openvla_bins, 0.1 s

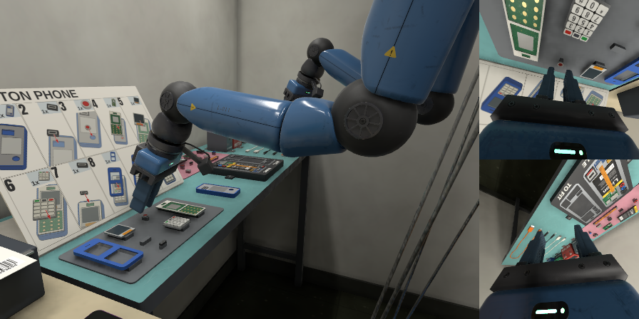R 162 -129 991, -31 80 51, -89 -4 -46, 58. L -197 87 622, -42 84 34, -27 24 -93, 21. Base. Camera 284, 1 -97 -25

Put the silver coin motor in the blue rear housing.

128 128 128 128 128 128 156 128 131 129 128 128 128 57 128 128 128
